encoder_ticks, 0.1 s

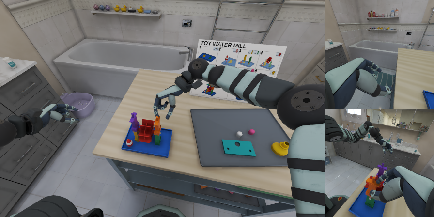R joints 117 4 45 67 -31 -71 -22, 428 81 171, -63 1 -78, 0 100 2, 13, tips 13 22 104, 13 57 105, 5 37 62, -9 34 55. L joints 131 120 86 134 71 3 -19, 379 409 152, 47 -57 -68, -77 -64 1, 30, tips 13 -10 104, 12 -69 105, 5 -36 62, -9 -34 55. Torso joints 667. Base. Head 12 48. Camera 130 19 548, 65 14 -74, 21 -98 0
3378,2094,2566,2810,1697,1236,1801,13,13,22,104,13,57,105,5,37,62,-9,34,55,3536,3414,3030,3569,2851,2077,1834,30,13,-10,104,12,-69,105,5,-36,62,-9,-34,55,667,0,0,2048,2183,2594

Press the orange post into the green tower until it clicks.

3371,2093,2552,2814,1693,1245,1789,13,13,22,104,13,57,105,5,37,62,-9,33,55,3535,3412,3029,3568,2850,2077,1834,31,13,-10,105,12,-68,105,5,-36,62,-9,-34,55,666,0,0,2048,2183,2594
